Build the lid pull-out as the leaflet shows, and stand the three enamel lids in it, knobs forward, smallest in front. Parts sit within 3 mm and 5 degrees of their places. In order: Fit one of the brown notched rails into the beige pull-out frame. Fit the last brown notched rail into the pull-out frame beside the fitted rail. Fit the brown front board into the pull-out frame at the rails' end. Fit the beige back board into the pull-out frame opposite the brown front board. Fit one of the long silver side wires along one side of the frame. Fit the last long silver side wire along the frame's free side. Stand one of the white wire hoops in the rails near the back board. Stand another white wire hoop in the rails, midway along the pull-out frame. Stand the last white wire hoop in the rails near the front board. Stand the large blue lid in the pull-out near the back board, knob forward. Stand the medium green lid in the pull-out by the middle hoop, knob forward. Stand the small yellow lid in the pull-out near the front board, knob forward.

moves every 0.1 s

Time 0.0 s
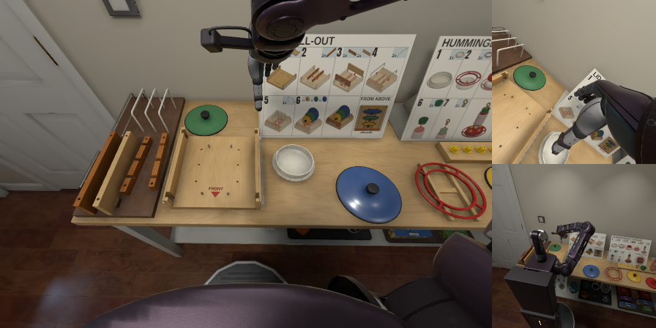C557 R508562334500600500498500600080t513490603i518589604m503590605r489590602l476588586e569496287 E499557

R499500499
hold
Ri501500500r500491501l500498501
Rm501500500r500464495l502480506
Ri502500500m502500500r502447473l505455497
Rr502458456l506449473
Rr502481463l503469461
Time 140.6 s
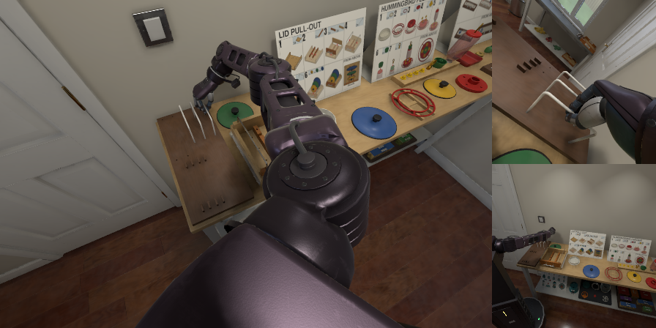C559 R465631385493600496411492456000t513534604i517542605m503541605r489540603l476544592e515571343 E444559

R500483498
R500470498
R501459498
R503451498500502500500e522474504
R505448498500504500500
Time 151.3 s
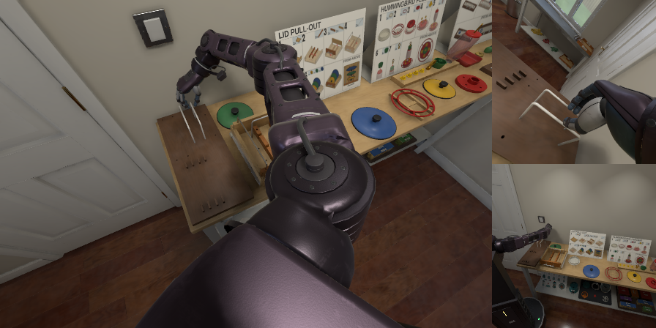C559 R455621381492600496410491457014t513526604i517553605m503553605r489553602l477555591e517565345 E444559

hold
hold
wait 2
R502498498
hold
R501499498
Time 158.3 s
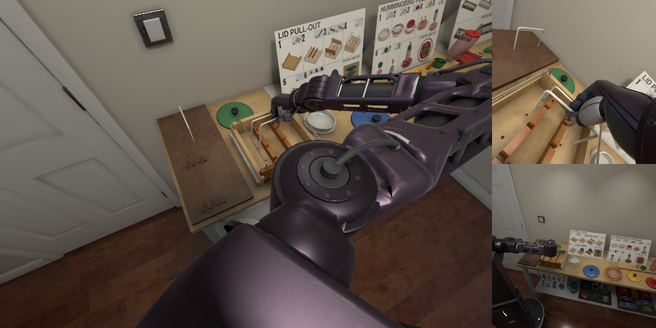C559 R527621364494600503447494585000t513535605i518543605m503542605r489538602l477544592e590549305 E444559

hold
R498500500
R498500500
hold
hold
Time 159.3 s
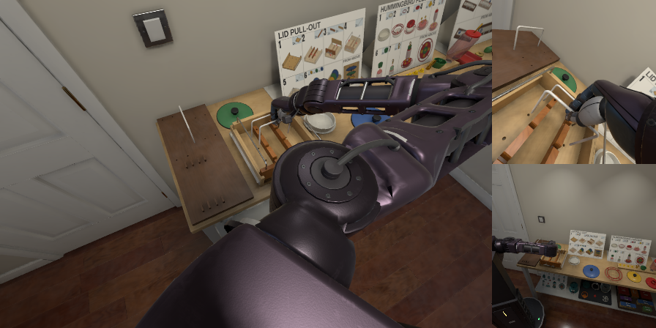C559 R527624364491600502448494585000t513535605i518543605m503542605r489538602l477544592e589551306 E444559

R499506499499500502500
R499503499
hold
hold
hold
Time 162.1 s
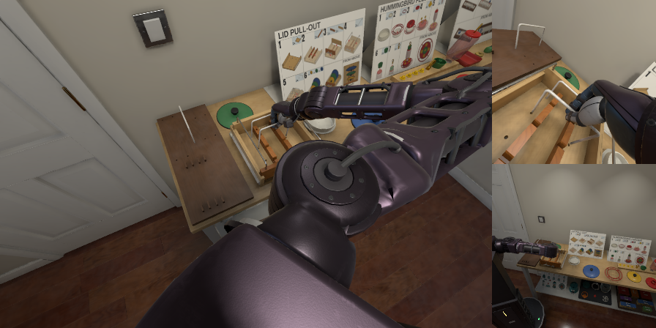C559 R527628364488599500448494585000t512536605i518543605m503542605r489538602l477544592e589553306 E444559

R499498499499500500500
hold
hold
hold
hold
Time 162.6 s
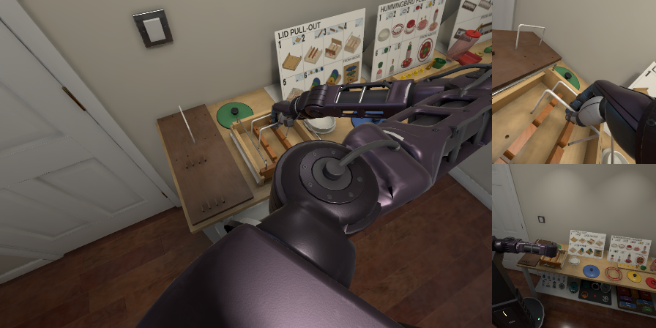C559 R527627364488599500448494585000t512536605i518543605m503542605r489538602l477544592e589552306 E444559

hold
R498501500
R498502500500501500500
R498502500
R499502499
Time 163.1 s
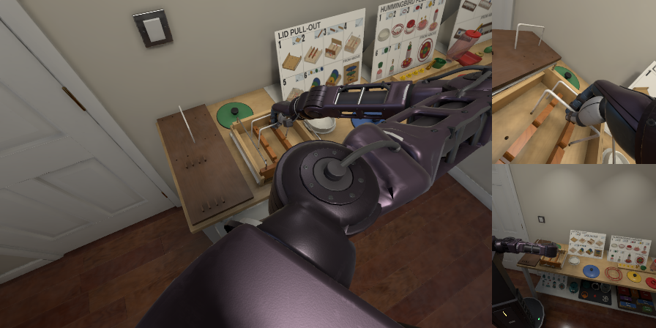C559 R527628364488599500448494585000t512536605i518543605m503542605r489538602l477544592e589553306 E444559

R499503499
R499503499
R499503500
R499503500
hold
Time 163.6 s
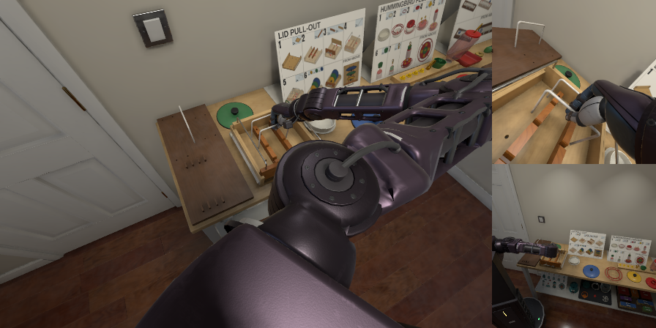C559 R527630364488599500448494585000t512536605i518543605m503542605r489538602l477544592e589554306 E444559

R498501499
hold
hold
hold
Rt501505498i500497499m501500500r500501500
R499500499t500499499i500501500m500504500r500507501l500504500
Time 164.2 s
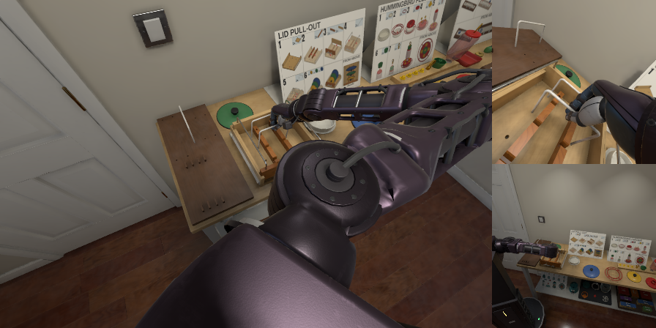C559 R527630364488599500448494585000t513536604i518544606m504542605r489538602l477544592e589554306 E444559

Rt500493500i500507500m500508501r500512501l501506500
Rt500491500i500509500m500509500r500509500l500508500
Ri500507500r500508500
Ri500503500m500503500l500505500
hold
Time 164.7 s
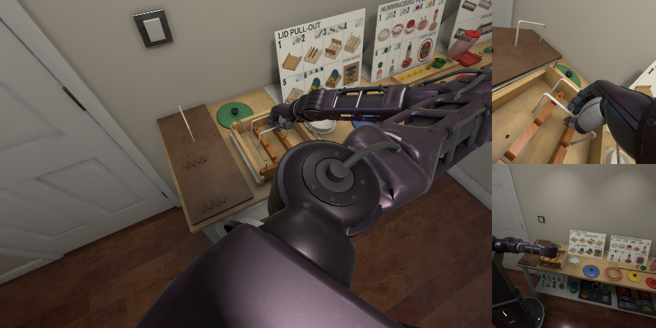C559 R527630364488599500448494585012t513527604i518552606m504552605r489551602l477553592e589554306 E444559

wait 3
R499501500
R498501500
R498501500
R498500500
hold
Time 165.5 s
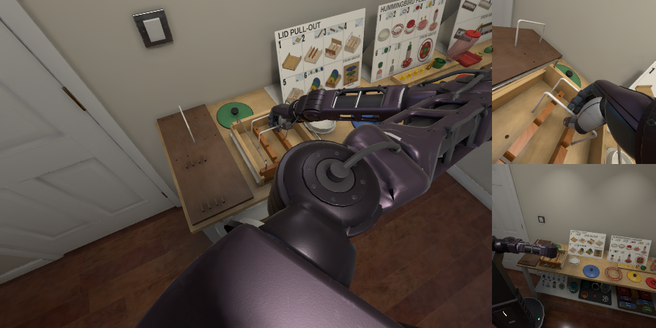C559 R527631364488599500448494585013t513527604i518552605m504552605r489552602l477554592e588554307 E444559

hold
hold
R493479501501498500500t500499500i500501500m500501500r500502500l500501500
R485461502501494499500
R468466504501484499500e487474520
R451483507501475499500
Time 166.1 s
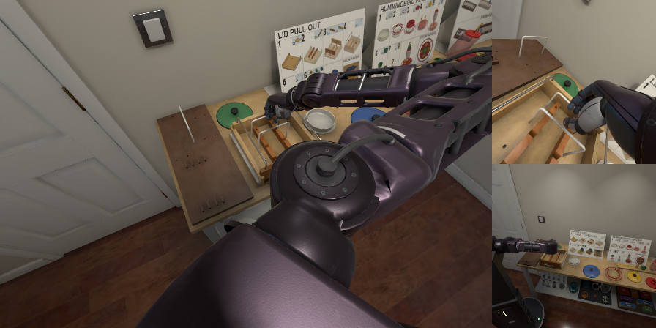C559 R521619365489599500440494580014t513526604i518553605m504553605r489554602l477555592e586546310 E444559

R441495510502470499500
R439498510502469499500
R439498509502469499500
R439497508502469499500
R439499507503469500500
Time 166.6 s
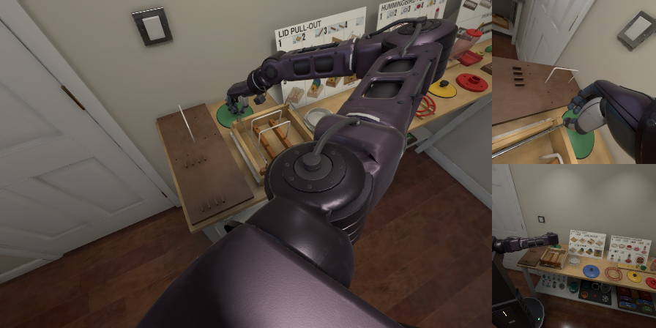C559 R491617370492600497407494537014t513526604i518553606m504553605r489554602l477555592e568549330 E444559

R439501508503469501500
R440504508503469501500e442515530
R440504509503469501500
R440504509503469501500
R442506508502470501500
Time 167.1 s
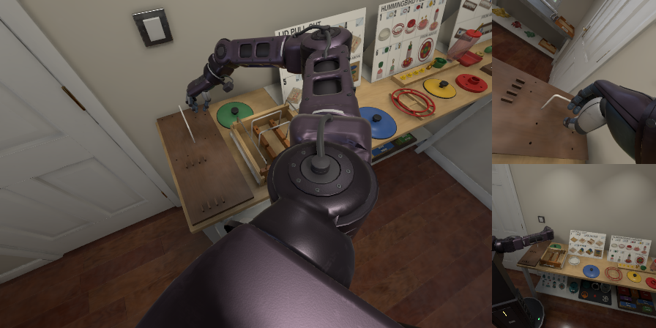C559 R461619374492600496402492482014t513526604i518553606m504553605r489554602l477555592e537558344 E444559

R452505506502476501500
R465503504502482500500
R483501502502491500500
R495499500
R501499499501500500500
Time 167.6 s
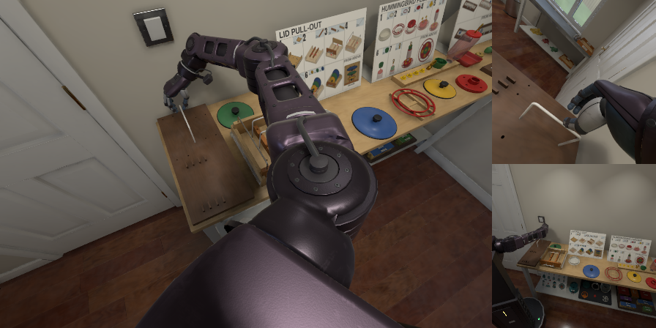C559 R446621376492600496410491456014t513526604i518553606m504553605r489554602l477555592e513563344 E444559

hold
hold
hold
hold
hold
hold
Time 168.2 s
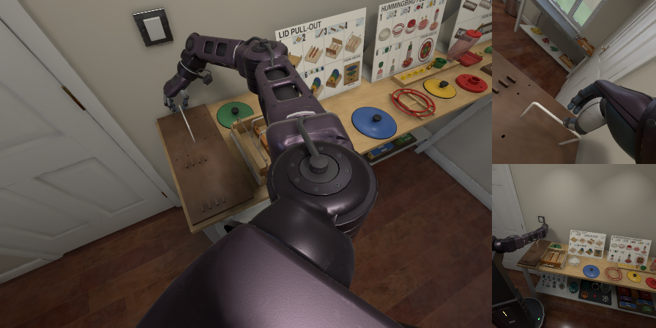C559 R446621376493600496410492456014t513526604i518553606m504553605r489554602l477555592e513563344 E444559

hold
R502499498
hold
hold
hold
R501511498
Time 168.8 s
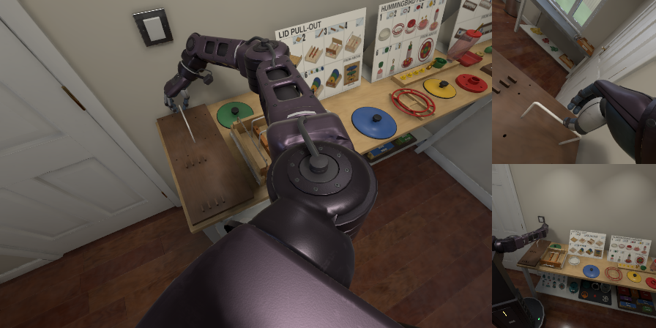C559 R446621376493600496410492456014t513526604i518553606m504553605r489554602l477555592e514563344 E444559

R502522498
R501524498
R500517498
R500510498
R500506498
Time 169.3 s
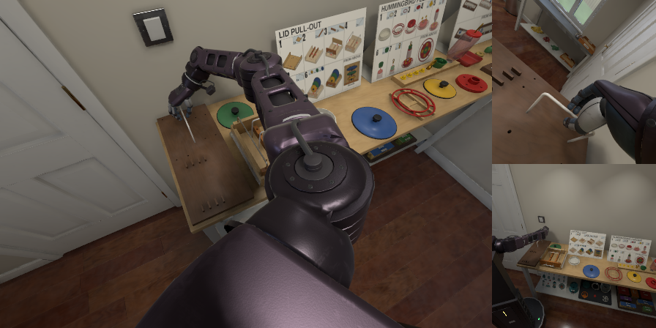C559 R447630376493600496410492457014t513526604i518553606m504553605r489554602l477555592e511569343 E444559

hold
hold
R501499499
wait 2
Rt500504500i500494500m500495500r500494500l500495500
hold
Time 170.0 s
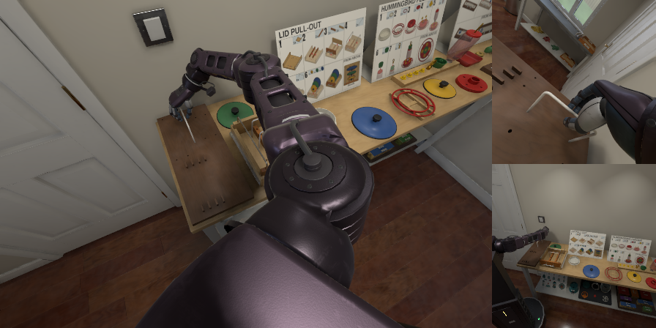C559 R447631376493600496410492456010t513528604i518550606m504551605r489551603l477553592e511569343 E444559

Rt500504500i500494499m500495500r500494500l500495500
Rt500504500i500494500m500495500r500494500l500495500
Ri500495500m500495500r500494500l500495500
Rt500504500i500496500m500495500l500495500
Rt500504500
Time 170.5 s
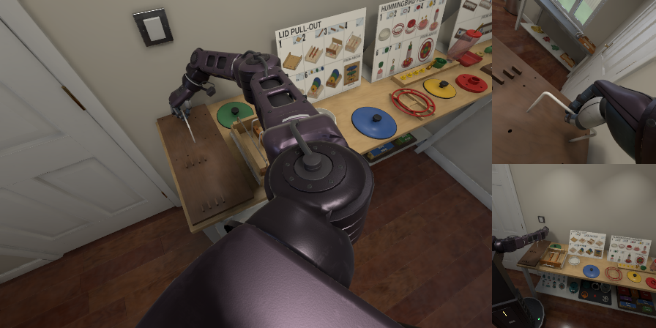C559 R447631376493600496410492456000t513533604i518543606m504543605r489543603l477545592e511569343 E444559

Rt500504500
Rt500502499i499497499r500496500l500496500
Rt500505498i499495498m500499499l500499499
Rl500498499
R500498499t501507498i500495498m500498499
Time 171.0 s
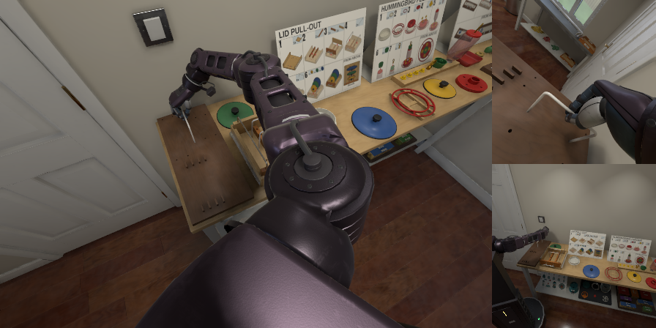C559 R447631376493600496410492456000t512533604i518541605m504541605r489539603l477543592e511569343 E444559

R500492499l500499500
R500483498r501498499
R500470498
R501459498500501501500e515477506
R504451497500502501500e520473506
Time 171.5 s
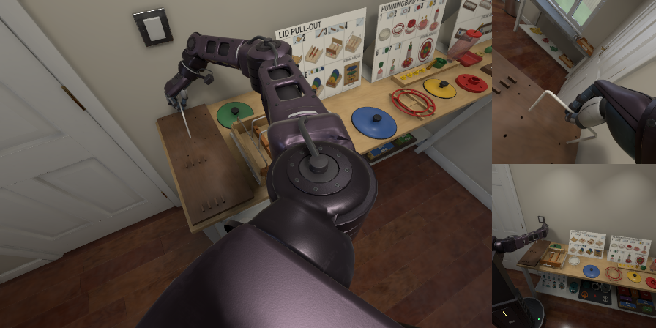C559 R447618376492600497410491457000t513534604i518541605m504541604r490538602l477543592e515563345 E444559

R508448496500504500500e524474505
R516453494500507500500e533476503
R524463491499511500500e543481499
R534474488499516500500
R541483486499519499500
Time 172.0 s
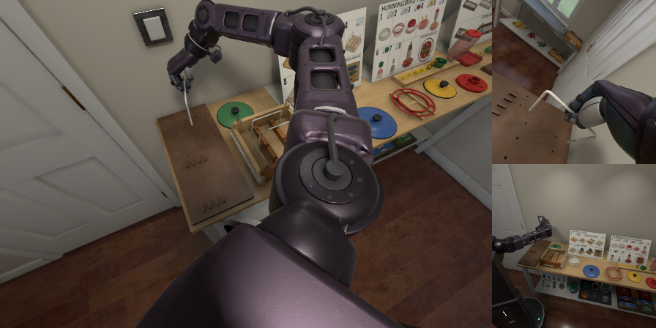C559 R458599373492600498403492475000t513534604i518541605m504541604r490538602l477543592e535552345 E444559

R546490484499522499500
R548494483499523500500
R549496482499524500500
R549497483499524500500
R549498483499524499500
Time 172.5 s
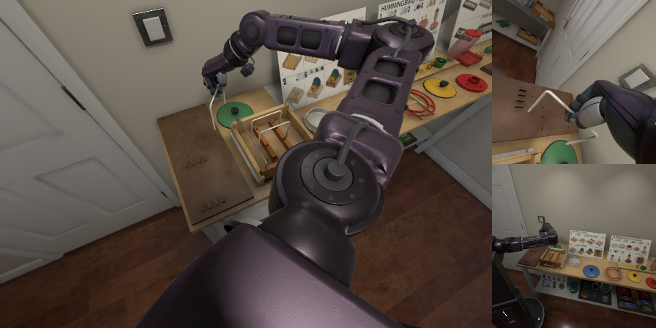C559 R483596365492600501402492517000t513534604i518541605m504541604r490538602l477543592e565550333 E444559

R549499483499524499500
R549500483498524499500
R549501484498524500500e537495457
R549503484499524500500e535497453
R548503484499524499500e530499453
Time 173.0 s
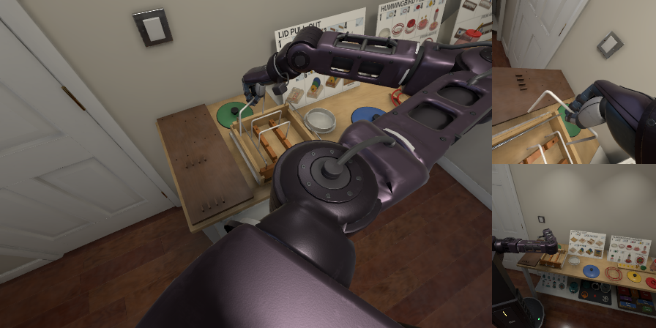C559 R509598358493600503418492557000t513534604i518541605m504541604r490538602l477543592e586548311 E444559

R547504484499524499500
R546507485499523499500
R541514487499520500500
R533520489499517500500e510508468
R524529492499513499500
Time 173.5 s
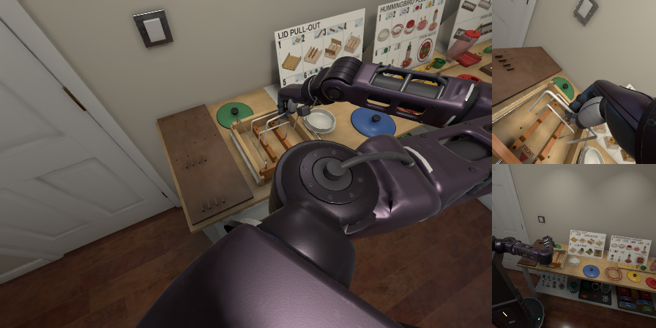C559 R530605352494600504443493582000t513534604i518541605m504541604r490538602l477543592e596549289 E444559

R515535495499508499500
R507536498499504499500e501519496
R501532499e500521499
R499522500
R498512499
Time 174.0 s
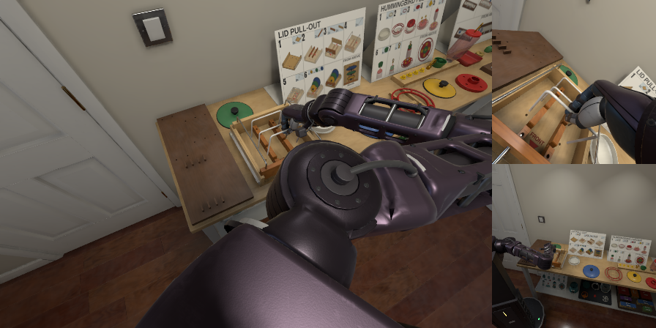C559 R534620351495600503448495585000t513534604i518541605m504541604r490538602l477543592e596558286 E444559

R498505499
hold
hold
hold
hold
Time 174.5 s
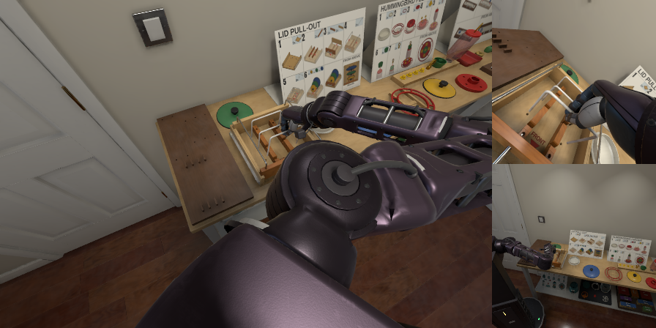C559 R534620350495600503448495585000t513534604i518541605m504541604r490538602l477543592e596559286 E444559

hold
hold
R497500501
hold
hold
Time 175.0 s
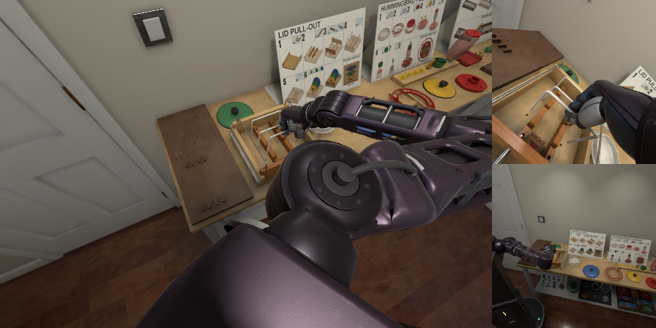C559 R533620351495600503448495585000t513534604i518541605m504541604r490538602l477543592e596559287 E444559

hold
R498501499
R498503500
R498506501501501500500
R498507501e498502504
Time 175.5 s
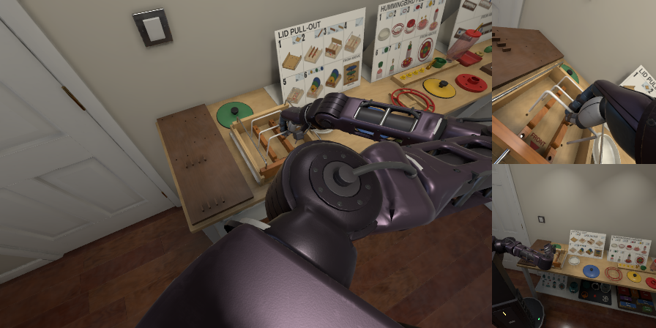C559 R533622351495600504448494585000t513534604i518541605m504541604r490538602l477543592e596560287 E444559

R498508500500502499500e500499504
R498508500e499498506
R498507500
R498504500
R499502500
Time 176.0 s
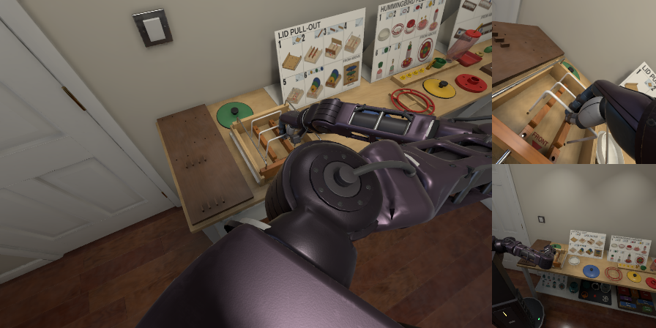C559 R533626351496600503450495586000t513534604i518541605m504541604r490538602l477543592e595561289 E444559

hold
hold
hold
hold
R499500499
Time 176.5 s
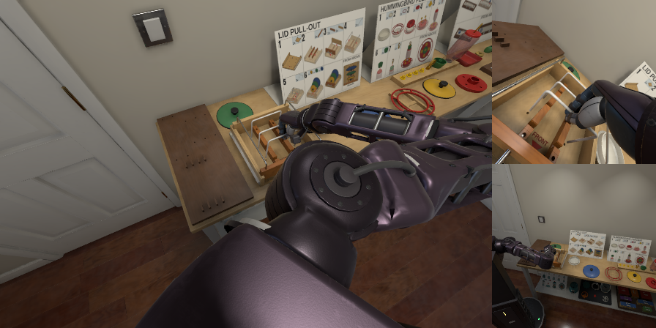C559 R533626351496600503450495586000t513534604i518541605m504541604r490538602l477543592e595561289 E444559

R499501499
R499502499
R499502499
R499502499
R499502500
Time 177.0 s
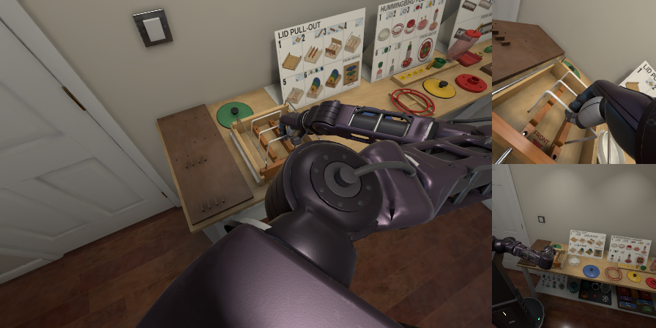C559 R533627351496600503450495586000t513534604i518541605m504541604r490538602l477543592e595561288 E444559

R499503500
R498503500
R498503499
R498502499
R499502500
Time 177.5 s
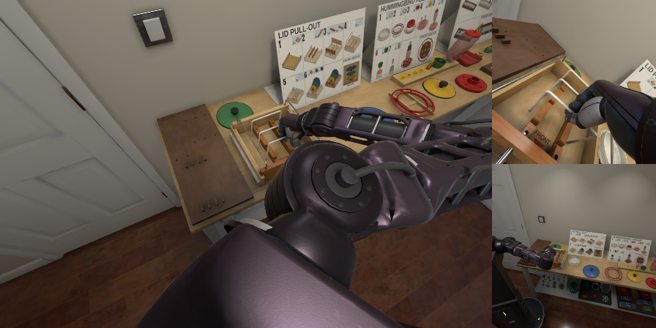C559 R533629351496600503450495586000t513534604i518541605m504541604r490538602l477543592e595562289 E444559

R499502500
hold
hold
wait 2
Rt500503499i499498499
R499501500t500501500i500499500m500499500
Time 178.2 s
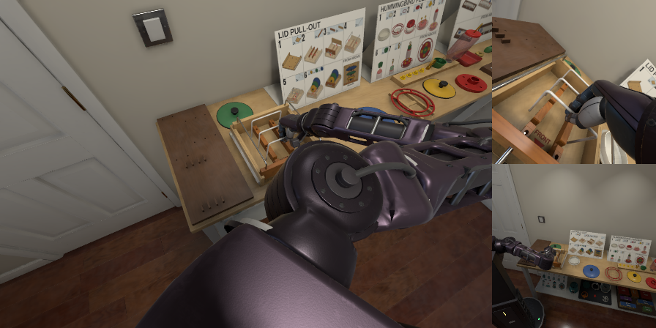C559 R533629351496600503450495586000t512534604i518542605m504541604r490538602l477543592e595563289 E444559

Rt500498500i500502500m500502500r500502500l500502500
Rt500496500i501505500m500505500r500504500l500505500
Rt500492500i500510500m500510500r500514500l500511500
Rt500492500i501514500r500512500l500509500
Rt500495500i500509500m500506501l500506500
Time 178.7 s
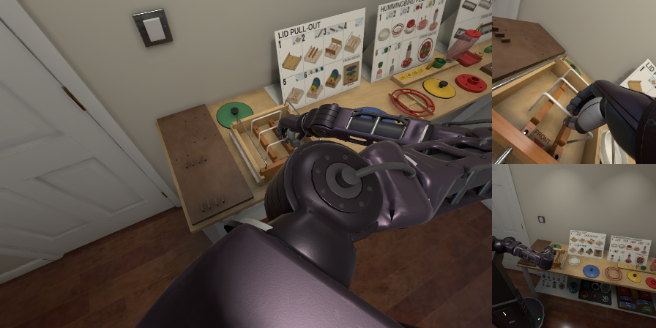C559 R533629351496600503450495586013t512525605i519552606m503550605r490550602l477553592e595563289 E444559

R498500499t500501500i499502500r500503500
hold
Ri499498499
hold
R498501500
R498501501
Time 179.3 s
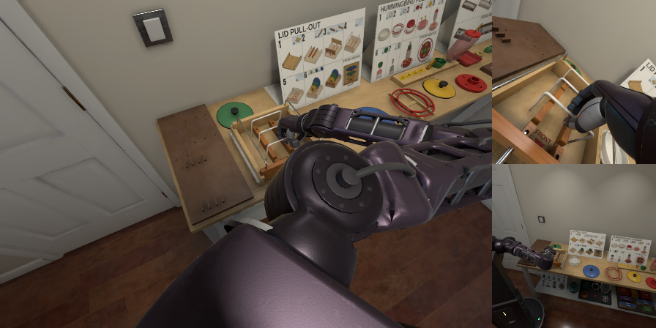C559 R533630351496600503450495586012t512527605i517552605m503551605r490552602l477554592e595563289 E444559

hold
hold
hold
R499478500
R499459500
